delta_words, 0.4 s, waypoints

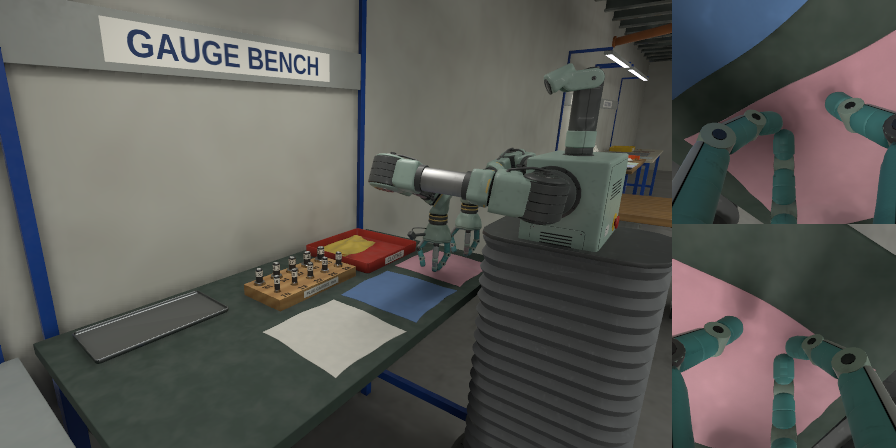R 474 480 1380, 0 100 0, 70 0 -71, 28, tips 0 -45 147, 9 5 147, -9 5 147. L 327 480 1233, 0 100 0, -70 0 71, 28, tips 0 45 147, 9 -5 147, -9 -5 147. Base. Camera 1372, 0 26 97, 100 0 0

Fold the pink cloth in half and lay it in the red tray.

R down 19 tipaway 0 close 1t500501500i500500500m501500500 L down 18 tipaway 0 close 1t500500500i500500500m501500500
